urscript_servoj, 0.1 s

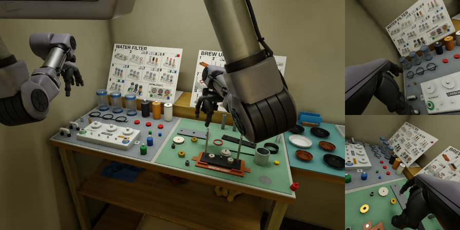R joints -23 24 114 36 -54 -10, 348 -311 151, -5 13 -99, 95 31 0, 38, tips 15 10 124, 24 83 126, 5 43 74, -11 40 66, -27 38 59. L joints -5 -12 117 -9 -74 -6, 436 224 236, 0 0 -100, -100 0 0, 96, tips 15 12 123, 26 -105 124, 5 -106 125, -16 -106 122, -40 -102 103. Torso joints 720. Base. Camera -415 -207 569, 88 2 -47, 3 -100 1
servoj([-0.3997, 0.4166, 1.9955, 0.6206, -0.9497, -0.1780]) # right
rq_move(154) # right
set_thumb([0.015, 0.010, 0.124]) # right
set_index([0.024, 0.083, 0.126]) # right
set_middle([0.005, 0.043, 0.074]) # right
set_ring([-0.011, 0.040, 0.066]) # right
set_little([-0.027, 0.038, 0.059]) # right
servoj([-0.0945, -0.2053, 2.0417, -0.1591, -1.2932, -0.0968]) # left
rq_move(0) # left
set_thumb([0.015, 0.012, 0.123]) # left
set_index([0.026, -0.105, 0.124]) # left
set_middle([0.005, -0.106, 0.125]) # left
set_ring([-0.016, -0.106, 0.122]) # left
set_little([-0.040, -0.102, 0.103]) # left
set_torso([0.720])
set_base([0.000, 0.000, 0.0000])

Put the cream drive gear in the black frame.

servoj([-0.2945, 0.1983, 1.8751, 0.4509, -0.9715, -0.4009]) # right
rq_move(153) # right
set_index([0.024, 0.082, 0.126]) # right
servoj([-0.0938, -0.2026, 2.0415, -0.1553, -1.2946, -0.0951]) # left
set_base([0.000, 0.000, 0.0002])
